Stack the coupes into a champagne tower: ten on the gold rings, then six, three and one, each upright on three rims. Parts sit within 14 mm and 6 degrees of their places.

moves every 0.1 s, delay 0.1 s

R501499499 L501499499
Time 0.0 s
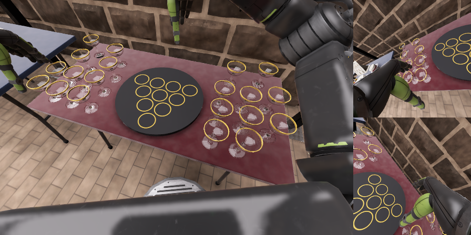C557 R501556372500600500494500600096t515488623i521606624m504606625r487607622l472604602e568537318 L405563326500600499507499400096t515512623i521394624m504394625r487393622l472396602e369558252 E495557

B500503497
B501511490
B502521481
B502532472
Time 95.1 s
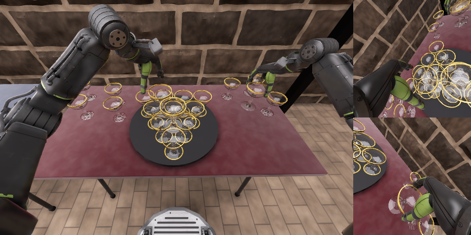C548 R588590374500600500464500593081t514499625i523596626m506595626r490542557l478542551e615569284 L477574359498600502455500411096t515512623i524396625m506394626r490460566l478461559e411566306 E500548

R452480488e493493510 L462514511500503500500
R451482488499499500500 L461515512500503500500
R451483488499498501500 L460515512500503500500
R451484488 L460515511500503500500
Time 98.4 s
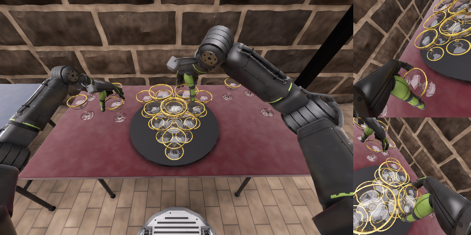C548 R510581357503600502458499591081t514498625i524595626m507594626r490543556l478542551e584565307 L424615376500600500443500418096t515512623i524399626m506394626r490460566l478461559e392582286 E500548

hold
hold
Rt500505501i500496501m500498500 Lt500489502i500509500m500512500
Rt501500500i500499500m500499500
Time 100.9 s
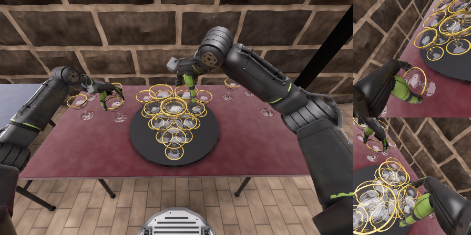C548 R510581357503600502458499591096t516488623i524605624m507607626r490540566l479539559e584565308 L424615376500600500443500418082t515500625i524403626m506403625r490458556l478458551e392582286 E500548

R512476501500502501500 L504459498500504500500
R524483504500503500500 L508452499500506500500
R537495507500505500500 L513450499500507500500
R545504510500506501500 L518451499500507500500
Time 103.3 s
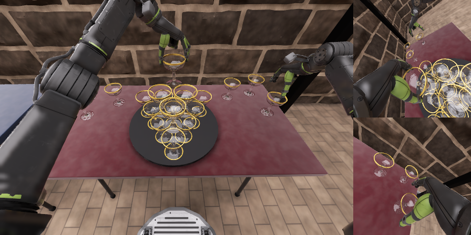C548 R621597382499600500513500599096t516488623i524605624m507607626r490540566l479539559e614566285 L498564378499600500405499469082t515500625i524403626m506403625r490458556l478458551e441548314 E500548

R517522503501503499500 L498527498
R508512501 L499514498500501500500
R503503499 L499504498
R500499499
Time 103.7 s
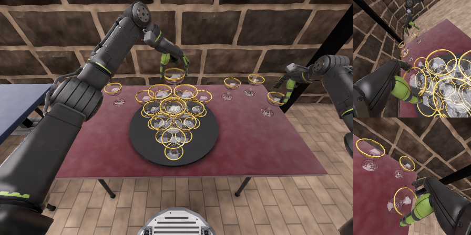C548 R630607384499600500517500599096t516488623i524605624m507607626r490540566l479539559e612568286 L498577377500600500403500474082t515500625i524403626m506403625r490458556l478458551e439557314 E500548

L499499499
hold
hold
hold
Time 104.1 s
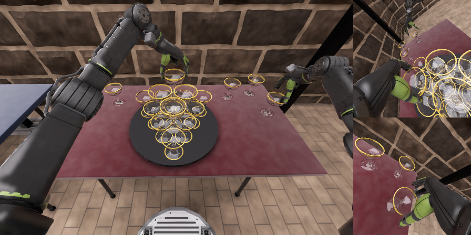C548 R630607384500600500517500599096t516488623i524605624m507607626r490540566l479539559e612569286 L499578378500600500403500474082t515500625i524403626m506403625r490458556l478458551e440557314 E500548

R497497498 L497498498
R496497498
hold
hold
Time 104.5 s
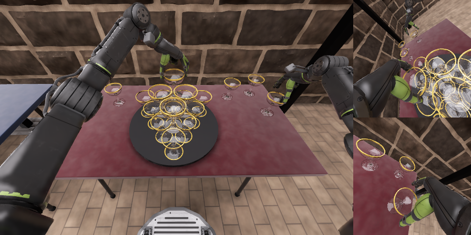C548 R630607384500600501517500599096t516488623i524605624m507607626r490540566l479539559e612569286 L498578377500600500403500474082t515500625i524403626m506403625r490458556l478458551e439557314 E500548

hold
hold
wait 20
R499505499 L497502497501500499500
R499511500 L496506495
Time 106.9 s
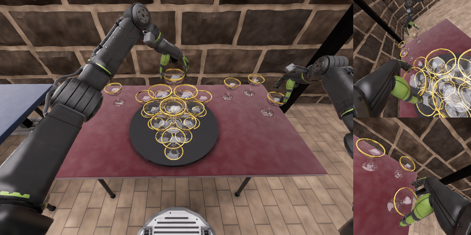C548 R630607384500600500517500599096t516488623i524605624m507607626r490540566l479539559e612569286 L498578377500600500403500474082t515500625i524403626m506403625r490458556l478458551e439557314 E500548

R499513500499500500500 L496508495502500499500
R499511500 L497507496
R499509499 L498505497
R499505499 L499502498
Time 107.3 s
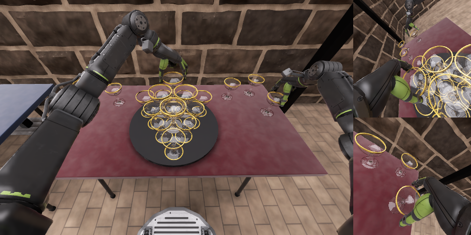C548 R630613385500600499517501599096t516488623i524605624m507607626r490540566l479539559e611571287 L497581376501600502403501474082t515500625i524403626m506403625r490458556l478458551e435562313 E500548

L499500498
hold
hold
R499498498
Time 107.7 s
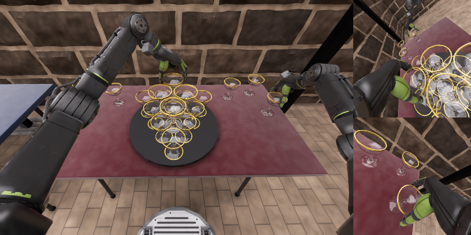C548 R630614385500600499517501599096t516488623i524605624m507607626r490540566l479539559e611571287 L497583376501600502403501474082t515500625i524403626m506403625r490458556l478458551e435563313 E500548

hold
hold
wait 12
Rt499511502i500493501m500494500 L499499499t500492501i500505501m500505501
Rt499515502i500486501m500488500 Lt500497500i500502500m500502500
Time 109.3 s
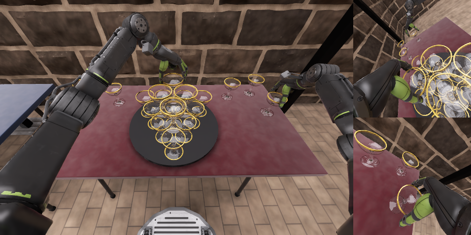C548 R630614385500600500517501599096t516488623i524605624m507607626r490540566l479539559e611571287 L497583376501600502403501474082t515500625i524403626m506403625r490458556l478458551e435563313 E500548

Rt500509501i500487501 Lt500501500i500499500m500499500
Rt500504500i500501500m500490500 Lt500503500i500497500m500497500
Rt501504501i499500501m500502500 Lt500504500i500495500m500494500
Rt500511502i499497501m500501500r500501498l500500498 Lt500508498i500493498m500491499r500500503l501502502
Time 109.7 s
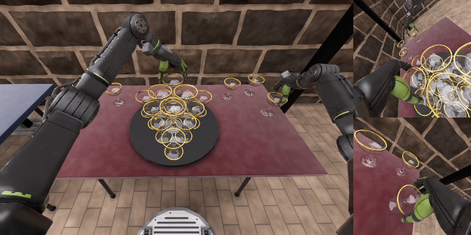C548 R630614385500600499517501599084t515497624i524597626m507594626r490540566l479539559e611571287 L497583376501600502403501474087t515503625i524400626m506401626r490458556l478458551e435563313 E500548

Rt500515502i499492501m500498500r500500497l501500497 Lt500507498m500493499r500501504l500501503
Lt500506498i500497499r500502507l501502505
Ri499491501m500495500r500500497l501501498 Lm500499500l500501503
Ri499490501r500500497l501500498 Lr500501505
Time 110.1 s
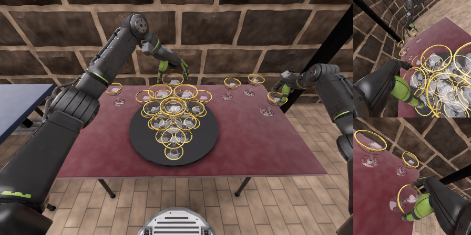C548 R630614385500600500517501599081t515501625i524597625m507596626r490540563l479539556e611571287 L497583376501600502403501474096t515511623i524394624m506393625r490460562l479460555e435563313 E500548

Rl500500498 Lr500500502l500500502
Ri500491501r500500497l500500498 Lr500500502
hold
Ri499492501r500501497l500501498 Lr500500501l500500502
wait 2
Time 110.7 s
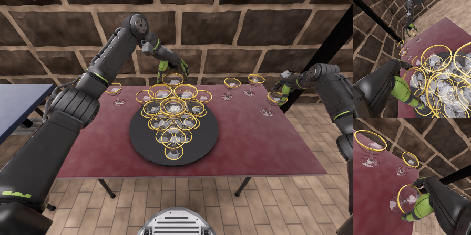C548 R630614385500600500517501599081t515500625i524596625m507596625r490541558l479540553e611571287 L497583376501600502403501474096t515512623i524395624m506393625r490460566l478460558e435563313 E500548

Rr499501499l500501499 Ll501501501
hold
hold
Rr500501499l500501499
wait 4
R499497499 L499497499
R499489499 L499487498
R497478499 L497477498
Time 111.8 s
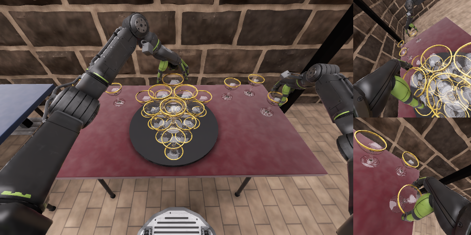C548 R630614385500600499517501598081t515500625i524596625m507596625r490542556l478542551e611571287 L497582376501600502403501474096t515512623i524395624m506393625r490460566l479461560e435563313 E500548

R493465498500498499500 L489473498500497499500
R487457498500495499500 L478475499500494499500
R477457497500494500500 L462484500500492500500
R467461497500493500500e501488502 L450493501500490500500e468500492
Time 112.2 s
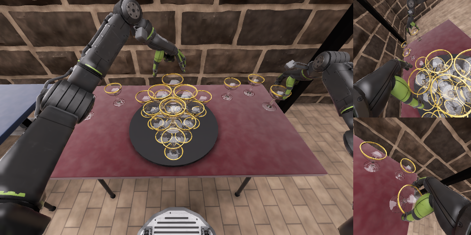C548 R627602385500600499514500599081t515500625i524596625m507596626r490542556l478542551e612567287 L492572376501600502405502470096t515512623i524395624m506393625r490460566l479461560e432558313 E500548

R460469496500493500500e501491501 L445499501499488500500e464504489
R456475496500493500500 L445501500499488500500e466506488
R454481496500493500500 L446503500500488500500e467506487
R453485496500492501500 L445505500500487500500
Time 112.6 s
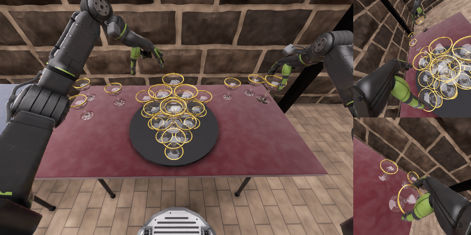C548 R611588384501600500503500600081t515500625i524596625m507596626r490542556l478542551e613563288 L470571377501600502411502454096t515512623i524395624m506393625r490460566l479461560e417560309 E500548

R452487495500492501500 L445507500499486500500
R452486495500492500500 L447508501499486500500
R451487496500492500500 L446511501500486500500
R452488496500492500500 L447513501500487500500
